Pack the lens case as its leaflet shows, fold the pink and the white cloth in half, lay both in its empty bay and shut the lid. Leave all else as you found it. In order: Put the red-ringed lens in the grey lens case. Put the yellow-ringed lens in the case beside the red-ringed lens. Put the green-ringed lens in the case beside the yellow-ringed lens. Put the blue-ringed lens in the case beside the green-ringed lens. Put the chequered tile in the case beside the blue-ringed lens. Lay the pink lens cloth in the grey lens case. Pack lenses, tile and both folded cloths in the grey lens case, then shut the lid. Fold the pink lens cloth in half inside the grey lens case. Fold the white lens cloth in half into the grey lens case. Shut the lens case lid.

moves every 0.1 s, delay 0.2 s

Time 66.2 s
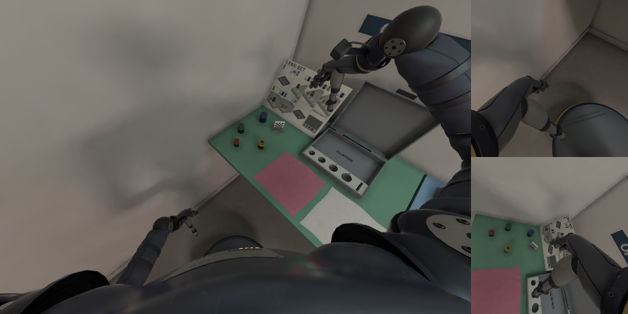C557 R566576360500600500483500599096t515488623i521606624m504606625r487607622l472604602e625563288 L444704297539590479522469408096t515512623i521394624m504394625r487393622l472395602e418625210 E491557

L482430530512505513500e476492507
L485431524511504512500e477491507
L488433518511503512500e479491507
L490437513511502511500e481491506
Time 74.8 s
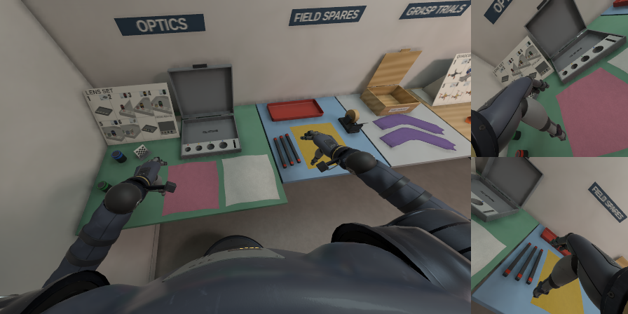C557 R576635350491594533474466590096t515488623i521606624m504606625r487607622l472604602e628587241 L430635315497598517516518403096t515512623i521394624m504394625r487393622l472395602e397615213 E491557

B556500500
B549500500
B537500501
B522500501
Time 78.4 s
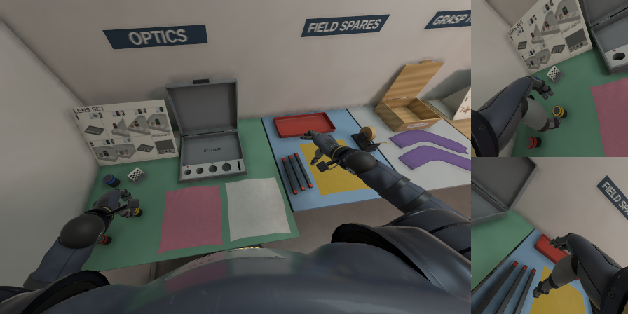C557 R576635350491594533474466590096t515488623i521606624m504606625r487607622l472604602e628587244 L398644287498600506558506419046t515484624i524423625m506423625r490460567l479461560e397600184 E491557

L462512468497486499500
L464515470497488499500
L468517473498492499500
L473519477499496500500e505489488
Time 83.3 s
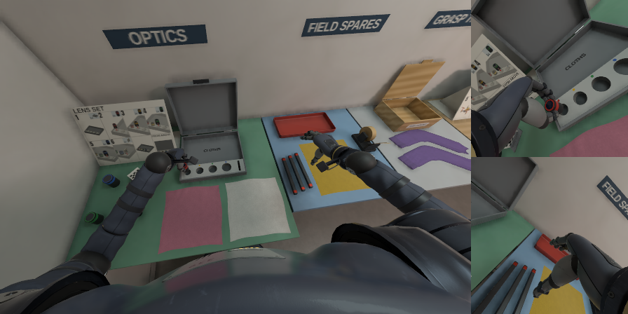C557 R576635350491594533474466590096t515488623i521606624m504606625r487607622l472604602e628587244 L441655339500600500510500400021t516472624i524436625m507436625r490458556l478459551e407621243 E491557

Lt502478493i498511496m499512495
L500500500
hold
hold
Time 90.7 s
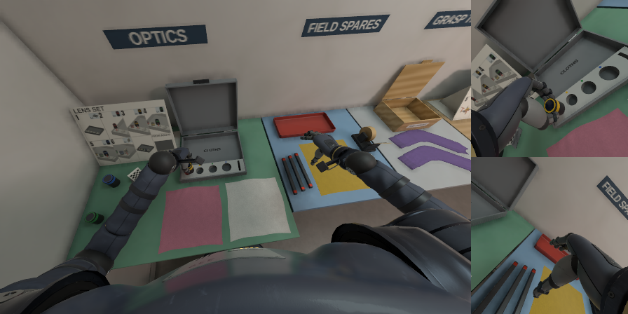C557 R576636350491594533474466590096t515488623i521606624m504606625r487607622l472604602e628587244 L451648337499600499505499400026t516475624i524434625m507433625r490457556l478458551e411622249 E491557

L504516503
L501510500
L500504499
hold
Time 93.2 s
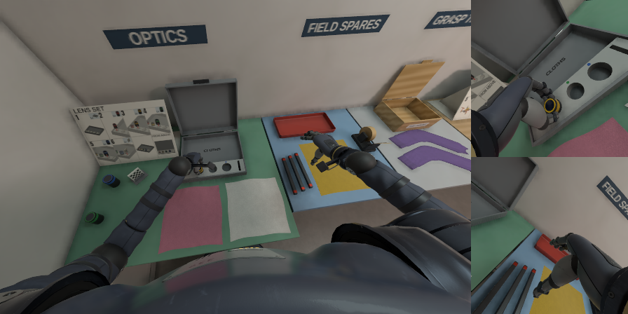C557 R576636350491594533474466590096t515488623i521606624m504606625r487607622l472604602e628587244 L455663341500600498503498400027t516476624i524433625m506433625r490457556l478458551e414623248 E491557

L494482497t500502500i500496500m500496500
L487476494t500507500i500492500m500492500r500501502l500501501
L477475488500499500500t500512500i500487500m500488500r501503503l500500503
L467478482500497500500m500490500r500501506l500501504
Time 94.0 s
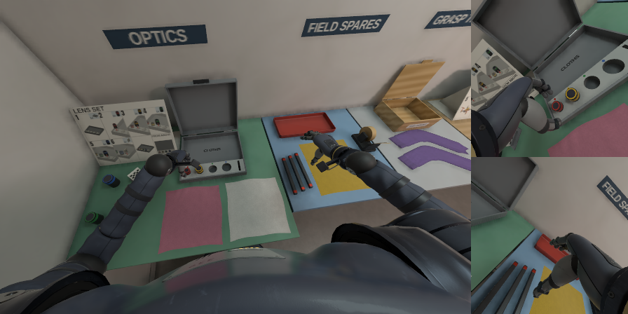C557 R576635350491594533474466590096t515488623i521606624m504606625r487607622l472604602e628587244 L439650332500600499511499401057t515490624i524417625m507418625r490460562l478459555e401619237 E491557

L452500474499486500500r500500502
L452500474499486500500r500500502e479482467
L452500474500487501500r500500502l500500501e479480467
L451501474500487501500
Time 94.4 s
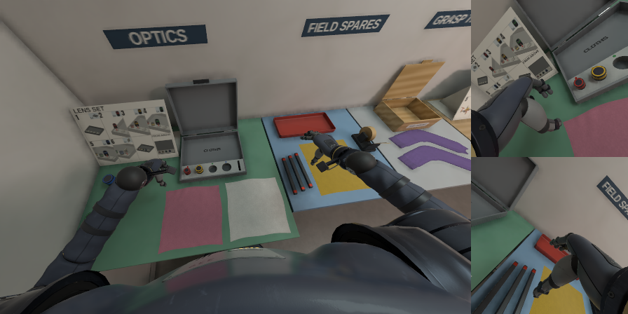C557 R576635350491594533474466590096t515488623i521606624m504606625r487607622l472604602e628587244 L419649320501600499530499405057t515490624i524417625m507417625r490460564l479461559e392612222 E491557

L452501474500487500500
L452500474500487500500
L452500474500486501500
L452500474500486501500
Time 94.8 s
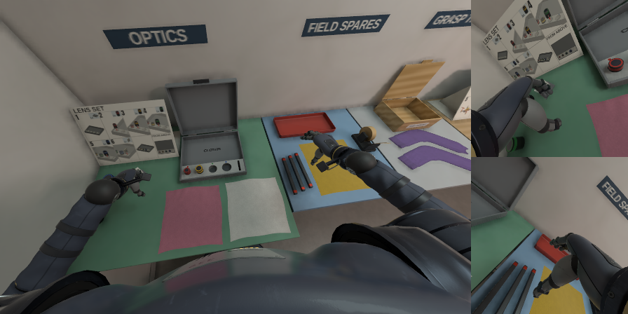C557 R576635350491594533474466590096t515488623i521606624m504606625r487607622l472604602e628587244 L398649309501600499548499412057t515490624i524417625m507417625r490460566l479461560e386604208 E491557

L452500474500486500500
L453500474500487500500
L453502474500488501500
L455505475500489501500e502489482
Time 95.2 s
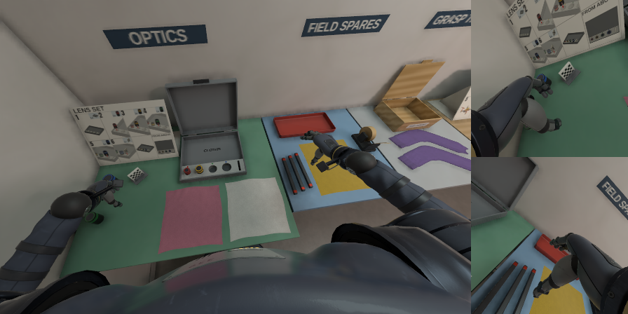C557 R576635350491594533474466590096t515488623i521606624m504606625r487607622l472604602e628587244 L378649298501600500565499424057t515490624i524417625m507417625r490460566l479461560e385597197 E491557

L460509478500492501500
L466512482500496500500
L476512487
L485509492
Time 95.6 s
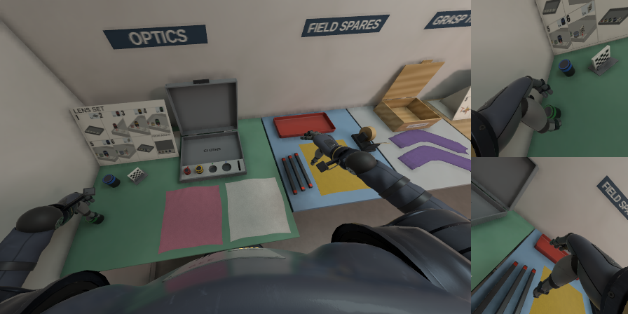C557 R576636350491594533474466590096t515488623i521606624m504606625r487607622l472604602e628587244 L358653287501600500574500433057t515490624i524417625m507417625r490460566l479461560e386593190 E491557

L493504496
hold
L501500500
hold
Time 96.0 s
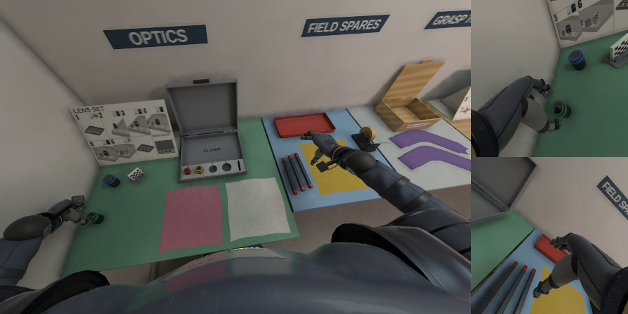C557 R576636350491594533474466590096t515488623i521606624m504606625r487607622l472604602e628587244 L354655284501600500575500433057t515490624i524417625m507417625r490460566l479461560e386592189 E491557

hold
hold
L500504500t500495500i500505500m500505500
L500508500
L500514500t500495500i500505500m500505500
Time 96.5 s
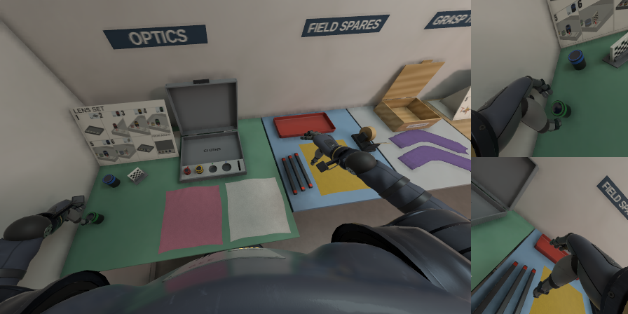C557 R576636350491594533474466590096t515488623i521606624m504606625r487607622l472604602e628587244 L354655284501600500575500433057t515489624i524417625m507418625r490460566l479461560e387593189 E491557

L500518500t500496500i500505500m500505500
L500517500t499496500i500505500m500505500
L500512500t499496500i500505500m500505500
L500507500t500496500i500505500m500505500
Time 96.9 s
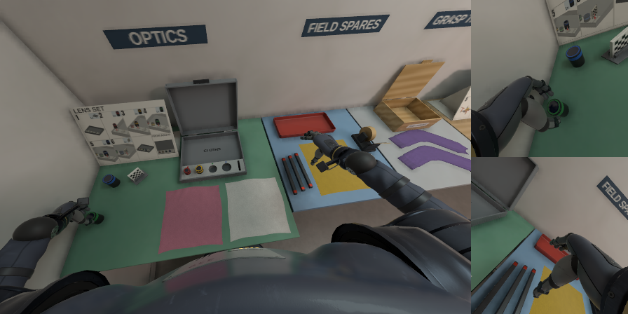C557 R576635350491594533474466590096t515488623i521606624m504606625r487607622l472604602e628587244 L354662284501600500575500433042t515483624i524426625m506426625r490460566l479461560e388596190 E491557

Lt500496500i500505500m500505500
Lt500496500i500505500m499500500
Lt500494499i499502500m500503499
Lt502480496i498508498m500509497r500499498l500500498
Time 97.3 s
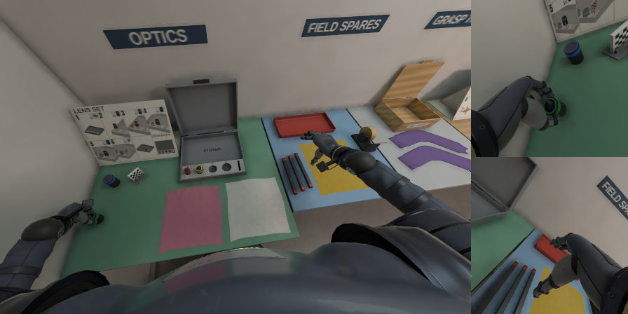C557 R576636350491594533474466590096t515488623i521606624m504606625r487607622l472604602e628587244 L354664284500600500575500433035t515480625i524430626m506429626r490460566l479461560e389597191 E491557

Lt503469490i498515495m500516494r500500497l501500497
L500495500t504466488i498517495m499517493r500500497
L501487500t504465487i498518494m499519493r500500497l501499497
L505474502r500500497e493489497
L511464505r500500497l500500498e491487498
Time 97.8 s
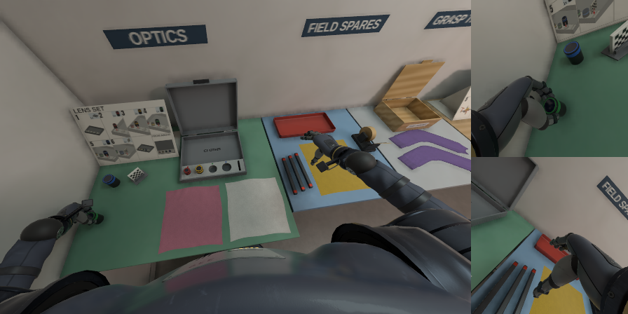C557 R576635350491594533474466590096t515488623i521606624m504606625r487607622l472604602e628587244 L355661284501600500575500433031t515477624i524431625m506430625r490460562l479460556e389596190 E491557

L520462511500501500500r500500497l500500498e491491502
L531467515499503500500e492496507
L540479520499507500500r500499497l500499498e493501513
L546490523500510500500e494505518
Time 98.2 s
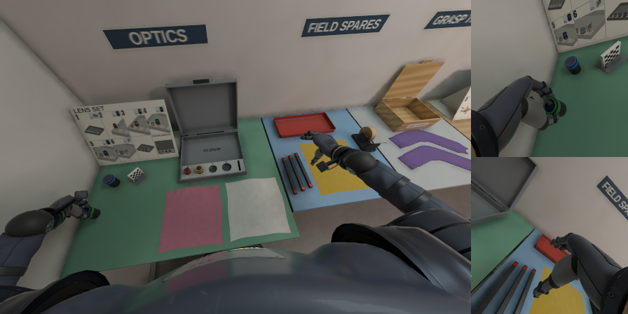C557 R576635350491594533474466590096t515488623i521606624m504606625r487607622l472604602e628587244 L363647288500600500573500432031t515477624i524431625m506431625r490460559l479460553e385592191 E491557

L550497525500511500500e495509522
L551498525500512500500t503466488r500499499l500499499
L551499525500512500500
L552500525500512499500
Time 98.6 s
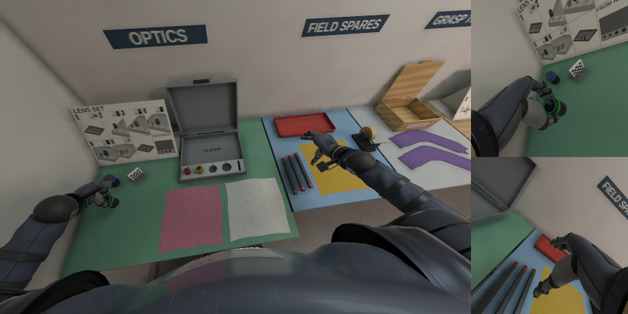C557 R576636350491594533474466590096t515488623i521606624m504606625r487607622l472604602e628587244 L386645300500600500560500420031t515477624i524431625m506431625r490458557l478459552e383596200 E491557

L552500525500513499500t503465487m500518493r499498499
L551499525500513499500
L551499525501512500500
L551500525501512500500
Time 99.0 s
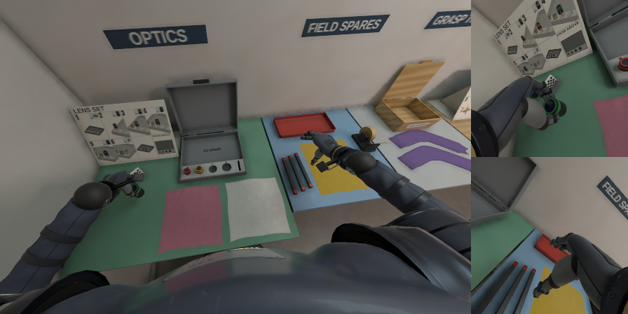C557 R576636350491594533474466590096t515488623i521606624m504606625r487607622l472604602e628587244 L405645310500600499546499411031t515477624i524431625m507430625r490457556l478458551e386605213 E491557

L552500525500512499500
L552499526500512499500
L552499525500512499500
L551500525500512500500
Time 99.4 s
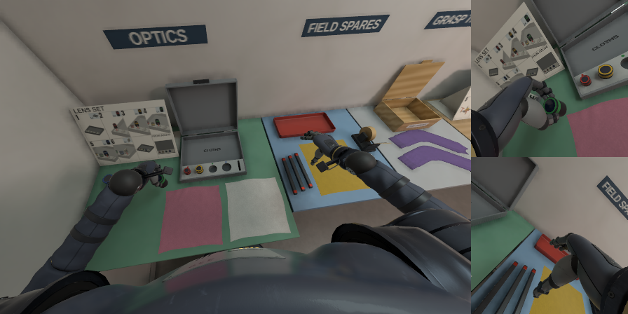C557 R576636350491594533474466590096t515488623i521606624m504606625r487607622l472604602e628587244 L427645321500600500530500405031t515477624i524431625m507430625r490457556l478458551e395615229 E491557

L551500525500512500500e524510537
L551499525501512500500
L551499525501512499500
L550500524500512499500
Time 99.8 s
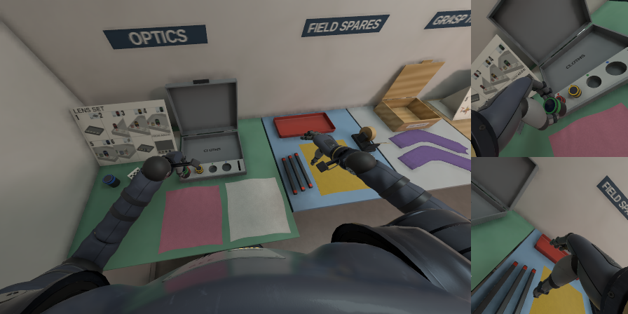C557 R576636350491594533474466590096t515488623i521606624m504606625r487607622l472604602e628587244 L448645332499600500513500401031t515477624i524431625m507430625r490457556l478458551e406620245 E491557

L544506521500510499500
L537512518500507500500
L525517511501504500500
L513519506501502499500
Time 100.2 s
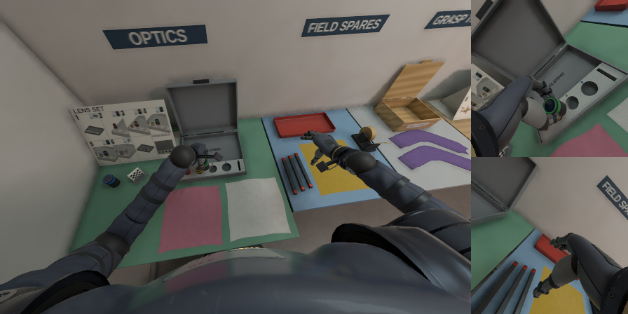C557 R576636350491594533474466590096t515488623i521606624m504606625r487607622l472604602e628587244 L469648343499600499497499400031t515477624i524431625m507430625r490457556l478458551e418621257 E491557

L505517502
L501510500
hold
L499501500
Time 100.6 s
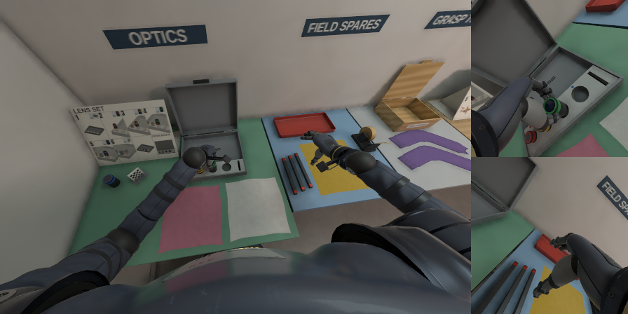C557 R576636350491594533474466590096t515488623i521606624m504606625r487607622l472604602e628587244 L471654344500600499496499400031t515477624i524431625m507430625r490457556l478458551e421622257 E491557

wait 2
L499500500
L499501500500500501500
L500504500
L500505500500500501500
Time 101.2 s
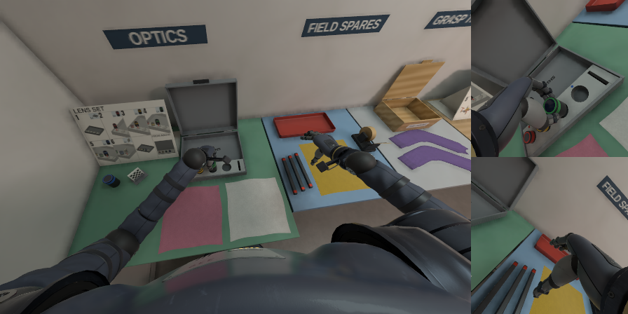C557 R576636350491594533474466590096t515488623i521606624m504606625r487607622l472604602e628587244 L471655344500600500496500400031t515477624i524431625m507430625r490457556l478458551e421622257 E491557

L500508499
L500509499
L500511499
L500512500
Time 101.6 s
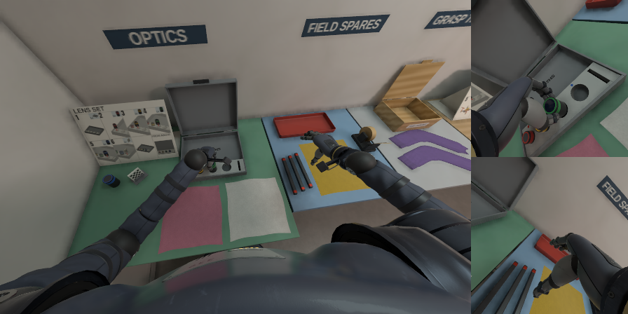C557 R576636350491594533474466590096t515488623i521606624m504606625r487607622l472604602e628587244 L471658344499600500496499400031t515477624i524431625m507430625r490457556l478458551e421623256 E491557

L500510500
L500506500
hold
hold
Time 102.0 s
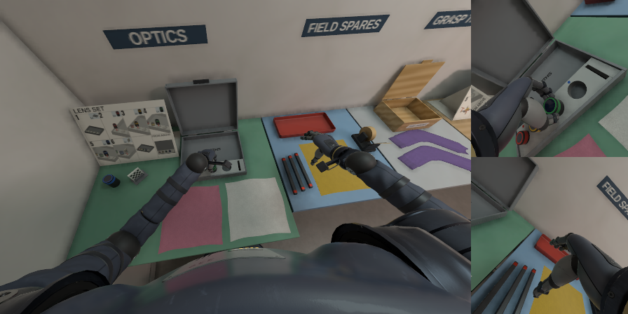C557 R576636350491594533474466590096t515488623i521606624m504606625r487607622l472604602e628587244 L471662344499600499496499400031t515477624i524431625m507430625r490457556l478458551e422623255 E491557

Lt502473492i498513497m499514495
L500499500t501491498i499505499m500505499
L500495500t500501500i500499500m500499500
L499490500t500502500i500498500m500498500
L493481499t500502500i500497500m500497500e491496504
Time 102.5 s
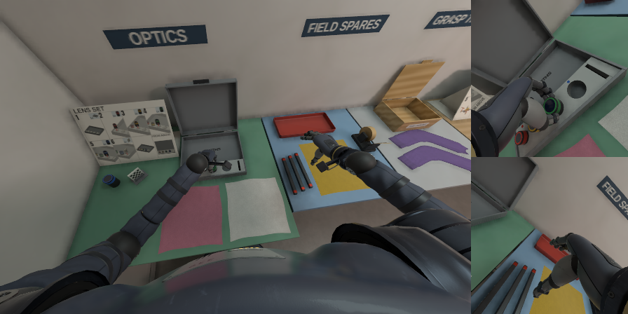C557 R576636350491594533474466590096t515488623i521606624m504606625r487607622l472604602e628587244 L471661344499600500496499400035t515480625i525430625m507429626r490457556l478458551e422623255 E491557

L485475498t500503500i500496500m500496500
L472476496500498500500t500510500i500489500m500489500r500502504l501502502
L460481494500496500500t500512500i499488500m500488500r500501503l501502503
L451488493500494500500t500508500r500502506l500502506
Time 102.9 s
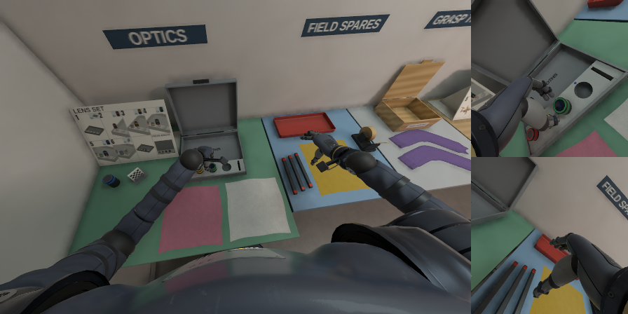C557 R576636350491594533474466590096t515488623i521606624m504606625r487607622l472604602e628587244 L464653343499600500497500400045t515484625i525424625m507423626r490457557l478459552e416621255 E491557

L447494493499492500500r500501504l500501505
L446498493499490500500r500500504
L445500492500489500500i500499500r500500502l501500502
L445500492500489500500r500500502l501500502e473488479
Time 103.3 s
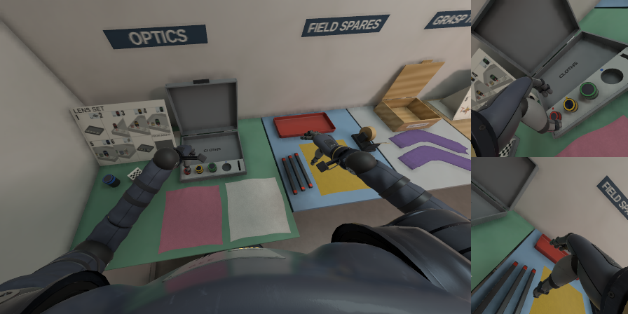C557 R576635350491594533474466590096t515488623i521606624m504606625r487607622l472604602e628587244 L440649339499600499511500401062t515492625i524415625m507415626r490459563l478461558e404618248 E491557

L445500492500489500500r500500502e474487480
L445500493500489500500e477487481
L445500493500490500500r500501501
L445500493500490500500
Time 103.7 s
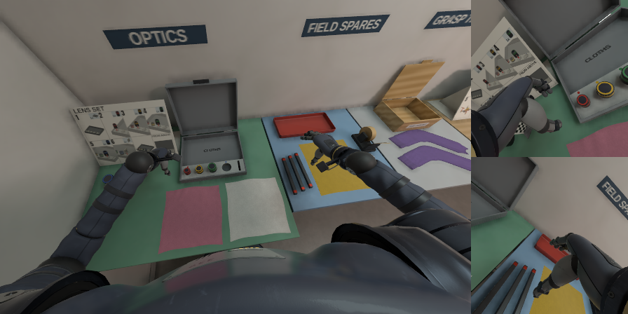C557 R576635350491594533474466590096t515488623i521606624m504606625r487607622l472604602e628587244 L419649336500600500525500403062t515492625i524415625m507415626r490459565l479461560e394613239 E491557

L445501492500489500500
L445500492500489500500
L446500492500489500500
L446500492500489500500
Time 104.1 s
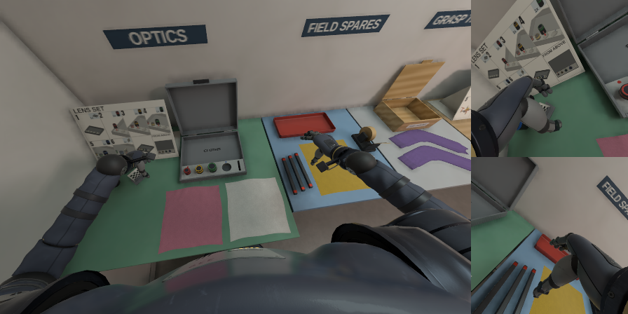C557 R576635350491594533474466590096t515488623i521606624m504606625r487607622l472604602e628587244 L393649332500600500541500409062t515492625i524415625m507415626r490460566l479461560e386608231 E491557

L446500493500489500500
L446501493500490501500
L447503493500491501500
L453506493500494500500
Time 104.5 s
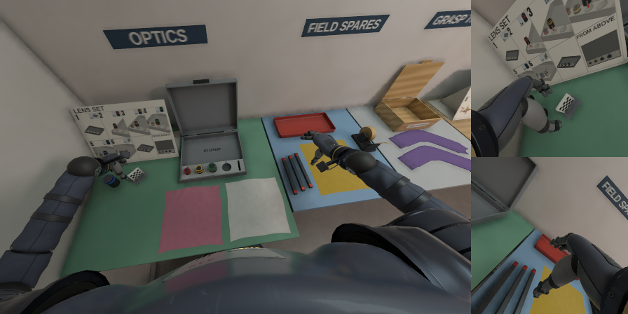C557 R576635350491594533474466590096t515488623i521606624m504606625r487607622l472604602e628587244 L373650329500600500553499415062t515492625i524415625m507415626r490460566l479461560e381603227 E491557

L460509494500496500500
L471509496
L482507498
L492503499
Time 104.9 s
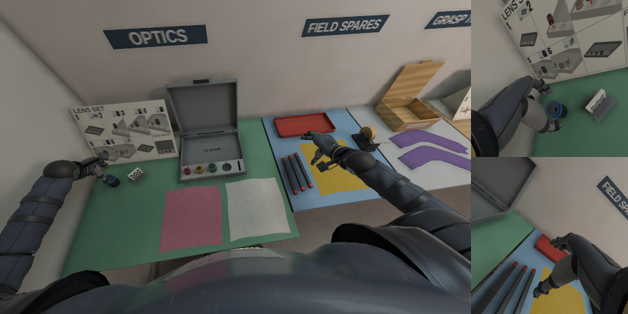C557 R576635350491594533474466590096t515488623i521606624m504606625r487607622l472604602e628587244 L356653326501600500559499419062t515492625i524415625m507415626r490460566l479461560e379600226 E491557

hold
L500500499
hold
L500501500t500496500i500504500m499505500
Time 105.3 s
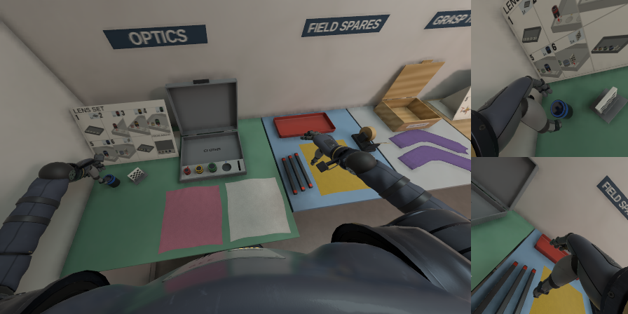C557 R576636350491594533474466590096t515488623i521606624m504606625r487607622l472604602e628587244 L353654326500600500559499419062t515492625i524415625m507415626r490460566l479461560e379599226 E491557

L500504500i500505500
L500508500t500496500i500505500m500506500e500500500
L500514499t500496500i500505500m500506500
L500517499t500496500i500505500m500506500
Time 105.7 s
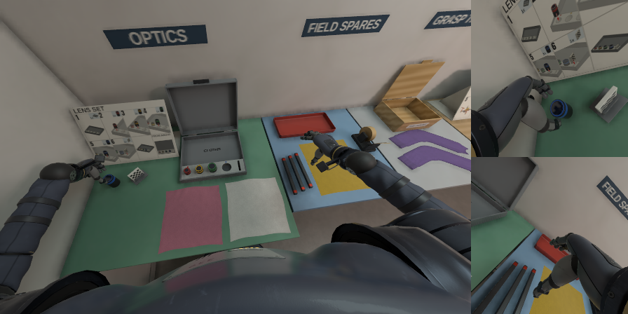C557 R576635350491594533474466590096t515488623i521606624m504606625r487607622l472604602e628587244 L353656326500600500559499419054t515489625i524419625m506420626r490460566l479461560e379600226 E491557

L501517500t500496500i500505500m500506500
L501513500t500496500i500505500m500506500
L501507500t500496500i500505500m500501500
L500503499t500495500i500505500m500500499
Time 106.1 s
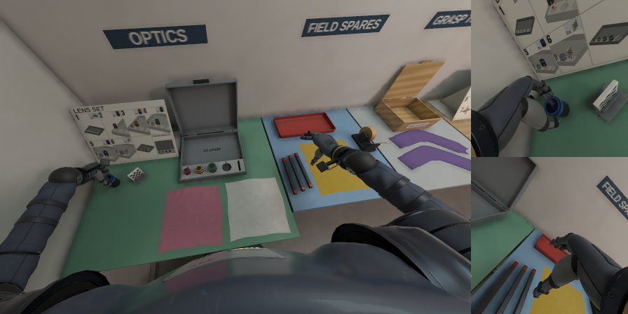C557 R576635350491594533474466590096t515488623i521606624m504606625r487607622l472604602e628587244 L354662326500600500559500419042t515484625i524426625m506427626r490460566l479461560e381602227 E491557

Lt500494499i500503499m500505498
Lt501482496i499509498m500512496r500500498l500500498
L500501500t502475494i498513497m500515496r500500497l501500497
L500500500t502476494r500500497
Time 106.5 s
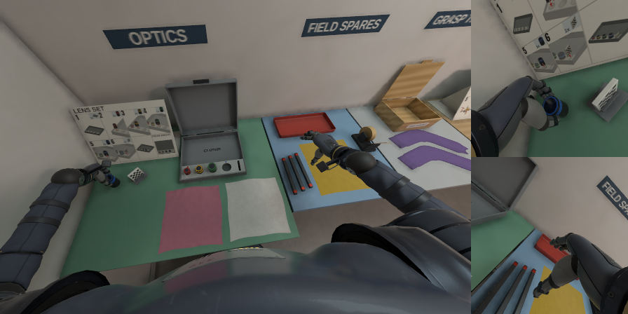C557 R576635350491594533474466590096t515488623i521606624m504606625r487607622l472604602e628587244 L353663325500600500559500419038t515481624i524427625m506428625r490460565l479461559e381602227 E491557

L500496500t502476494i498513497m499515496r500500497l501499497
L501491500i499513497r500500497
L503479501r500500497l500500498
L508468501t501475493m500513495r500499497l500500498
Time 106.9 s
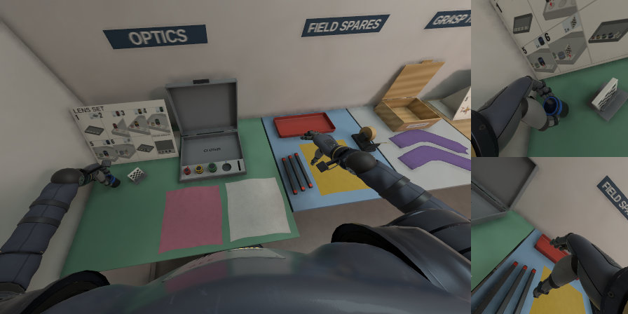C557 R576635350491594533474466590096t515488623i521606624m504606625r487607622l472604602e628587244 L354661325500600500559499419037t515481624i524428625m506429626r490460561l479460555e381602227 E491557

L517462502t502473493i498513497m500514495l500500498
L528464504500502500500t502469491i498515496m500516494r500499497l500499498
L539474506500504500500t502466489i498516495m500517493l500499498
L547484507500506500500t503464488i498517495m500518493r500499498
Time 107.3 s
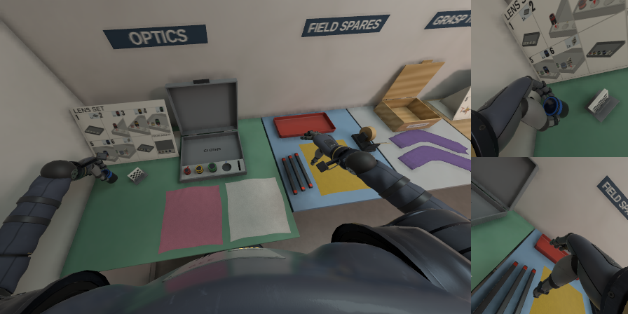C557 R576635350491594533474466590096t515488623i521606624m504606625r487607622l472604602e628587244 L363646327500600500558500418037t515481624i524429625m506429626r490459557l479460552e378599226 E491557

L552493507500508500500l500499499
L554497508500509500500r500498499
L555500508500509499500
L555500508500508499500
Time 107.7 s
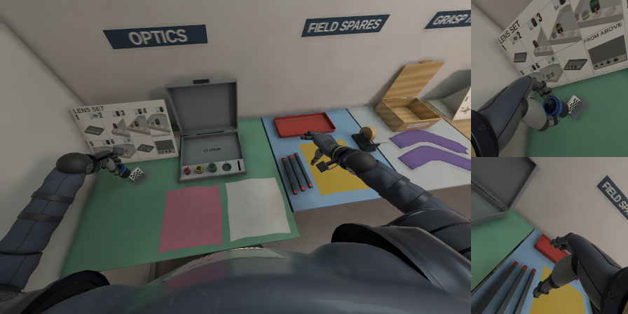C557 R576635350491594533474466590096t515488623i521606624m504606625r487607622l472604602e628587244 L382643330500600500549500413036t515481624i524429625m507429625r490458556l478459551e382603229 E491557

L555499508500508500500
L555499508500509500500e515513518
L555500508500509499500e516512519
L555500507500509499500
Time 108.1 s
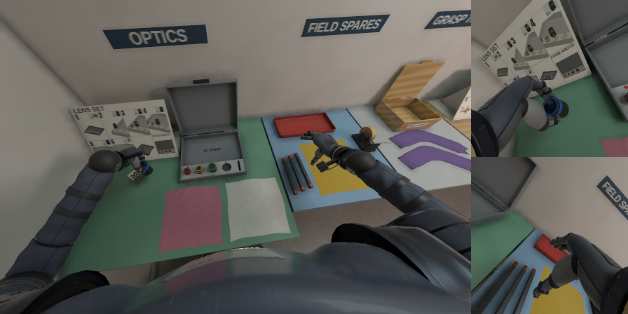C557 R576635350491594533474466590096t515488623i521606624m504606625r487607622l472604602e628587244 L405643334500600500538500407036t515481624i524429625m507429625r490457556l478459551e388609235 E491557

L556499507499509500500
L555499508500509500500
L555499508500509500500
L555500507500509499500
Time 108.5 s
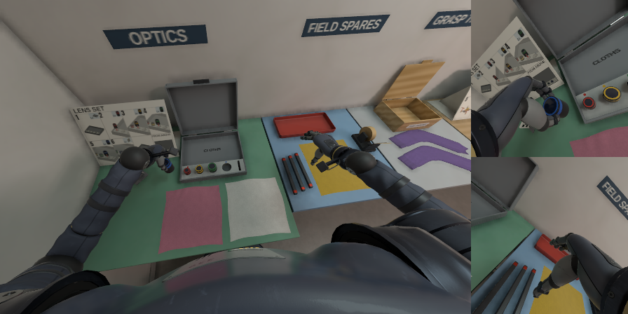C557 R576635350491594533474466590096t515488623i521606624m504606625r487607622l472604602e628587244 L432643338500600500524500403036t515481624i524429625m507429625r490457556l478459551e397615245 E491557

L555499507500509499500
L555499508500509500500
L555499508500509500500
L555500507500508500500e529503523
